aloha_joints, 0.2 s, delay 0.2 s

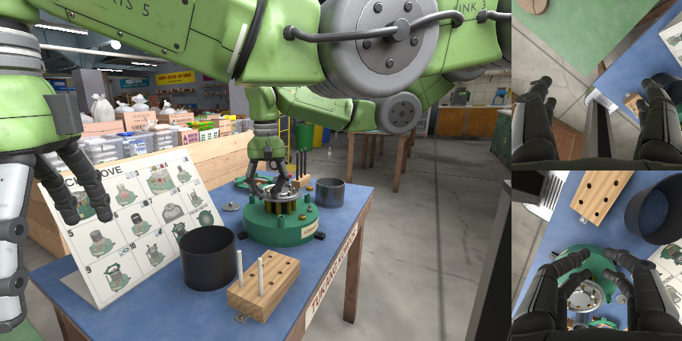R joints -32 -14 51 71 126 139 125, 413 6 948, 0 -1 -100, 84 55 0, 18, tips 18 -17 147, 18 17 147, -18 16 146, -18 -17 147. L joints 42 -21 89 44 121 147 -151, 383 472 1059, 0 0 -100, 64 -77 0, 126, tips 18 74 147, 18 -74 147, -18 -74 147, -18 74 147. Torso joints 828. Base. Camera 111 544 1186, 51 -82 -28, -85 -52 -4
[0.737, -0.361, 1.560, 0.761, 2.112, 2.559, -2.643, 1.00, 0.018, 0.074, 0.147, 0.018, -0.074, 0.147, -0.018, -0.074, 0.147, -0.018, 0.074, 0.147, -0.557, -0.250, 0.895, 1.244, 2.198, 2.426, 2.184, 0.14, 0.018, -0.017, 0.147, 0.018, 0.017, 0.147, -0.018, 0.016, 0.146, -0.018, -0.017, 0.147, 0.828, 0.000, 0.000, 0.000]

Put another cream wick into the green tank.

[0.738, -0.362, 1.560, 0.760, 2.113, 2.560, -2.644, 1.00, 0.018, 0.074, 0.147, 0.018, -0.074, 0.147, -0.018, -0.074, 0.147, -0.018, 0.074, 0.147, -0.794, 0.054, 0.660, 1.115, 2.298, 2.304, 2.511, 0.14, 0.018, -0.016, 0.146, 0.018, 0.018, 0.147, -0.018, 0.017, 0.146, -0.018, -0.017, 0.147, 0.828, 0.000, 0.000, 0.000]
